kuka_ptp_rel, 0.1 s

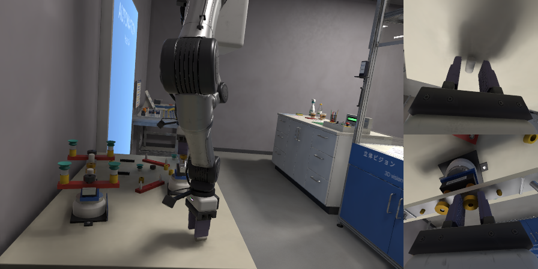R joints -27 25 -57 121 -10 -86 68, 50 -87 156, 0 0 -100, -13 -99 0, 27. L joints 15 53 -115 100 -7 -46 -54, 19 319 38, 0 0 -100, 29 -96 0, 35. Torso joints 693. Base. Camera 134 1086 439, -13 -98 -18, -99 11 10

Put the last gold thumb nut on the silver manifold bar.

R: PTP_REL {A1 -2.72, A2 -2.07, A3 3.30, A4 0.01, A5 -1.27, A6 0.83, A7 7.67}
R: GRIP(0.0)
